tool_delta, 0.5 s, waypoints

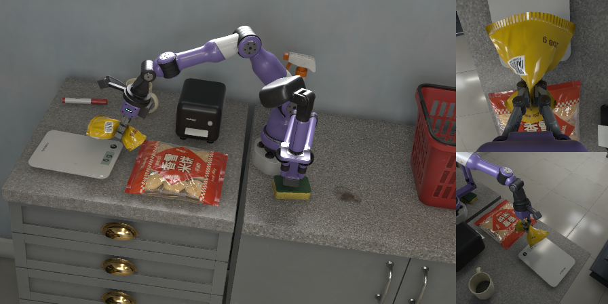R -174 1002 1423, -32 95 6, 22 1 98, 4. Camera 1121, 6 59 81, 99 -11 0

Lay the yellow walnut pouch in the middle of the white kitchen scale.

R589498579501515493499
